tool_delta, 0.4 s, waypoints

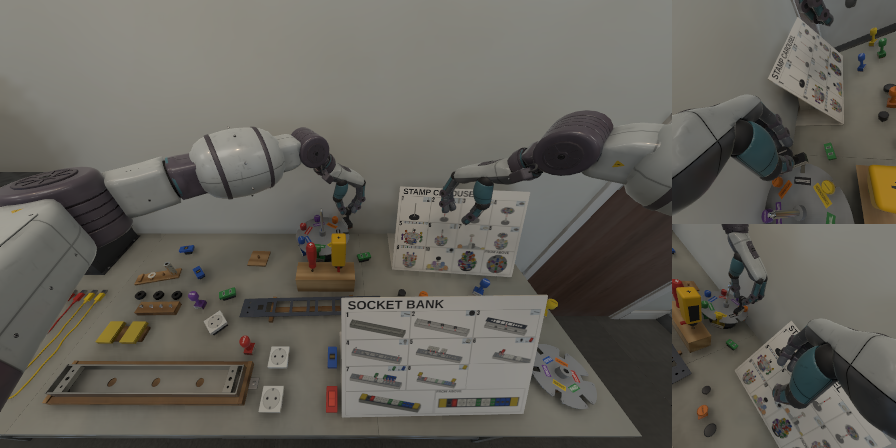R 324 374 463, 0 100 -1, -43 1 90, 35, tips 21 30 153, 34 86 155, 9 86 154. L 41 457 586, -1 100 0, -87 -1 -50, 16, tips 22 -39 153, 34 -73 154, 9 -76 155. Base. Head 0 42. Camera 1458, 0 67 74, 100 0 0

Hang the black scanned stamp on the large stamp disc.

R500500500500500500499t500500500i500500500m500500500 L499473580501499522486t499492498i499502499m500506498 B500500500
